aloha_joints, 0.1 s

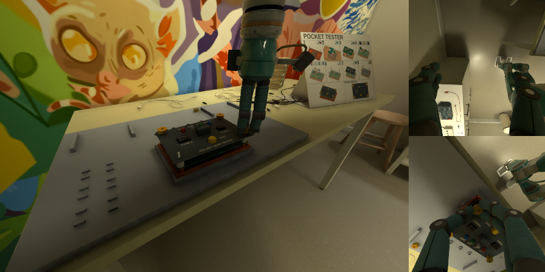R joints 78 87 -61 136 -94 80 108, 358 -256 75, -3 2 -100, -77 64 3, 8, tips 0 -14 146, 12 11 146, -12 12 147. L joints 67 131 -28 95 -55 105 -85, 338 506 387, 0 0 -100, 0 -100 0, 126, tips 0 75 145, 12 -74 147, -12 -74 147. Torso joints 398. Base. Head -31 31. Camera 175 -47 208, 73 -44 -51, -52 -86 0
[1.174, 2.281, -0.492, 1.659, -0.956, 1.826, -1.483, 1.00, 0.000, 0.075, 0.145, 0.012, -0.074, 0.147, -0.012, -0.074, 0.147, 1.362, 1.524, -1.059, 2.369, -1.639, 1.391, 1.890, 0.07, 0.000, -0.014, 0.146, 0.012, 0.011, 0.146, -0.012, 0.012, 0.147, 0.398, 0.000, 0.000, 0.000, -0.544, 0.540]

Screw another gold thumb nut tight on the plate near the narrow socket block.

[1.175, 2.282, -0.494, 1.660, -0.955, 1.826, -1.484, 1.00, 0.000, 0.075, 0.145, 0.012, -0.074, 0.147, -0.012, -0.074, 0.147, 1.330, 1.536, -1.027, 2.384, -1.649, 1.379, 2.405, 0.00, 0.000, -0.003, 0.141, 0.012, 0.005, 0.144, -0.012, 0.003, 0.143, 0.398, 0.000, 0.000, 0.000, -0.542, 0.540]
